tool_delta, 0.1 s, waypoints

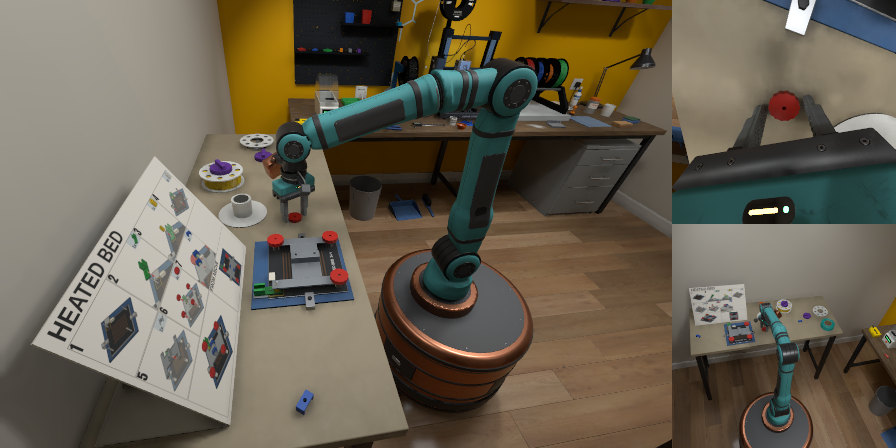R -90 544 747, 0 100 0, -77 0 -63, 53. Camera 563, 4 61 79, 100 -6 0

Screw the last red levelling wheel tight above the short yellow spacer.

R500500500500500501481
